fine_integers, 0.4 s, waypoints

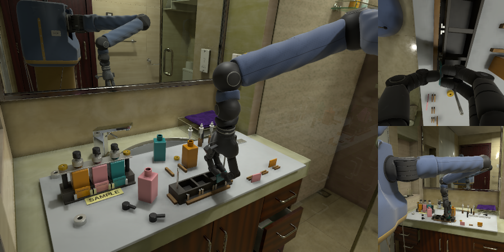R 643 -374 871, 7 -13 -99, 99 -14 8, 0, tips 0 -13 158, 15 9 160, -15 9 160. Base. Camera 192 242 1348, 67 -65 -37, -68 -73 6
64284,-37361,87130,22636,19635,-570,0,0,-1268,15849,1517,902,15962,-1517,903,15962,0,0,0

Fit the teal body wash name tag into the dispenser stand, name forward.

64489,-37364,86588,22633,19633,-551,0,0,-736,15609,1517,335,15670,-1517,336,15670,-4,-4,-4
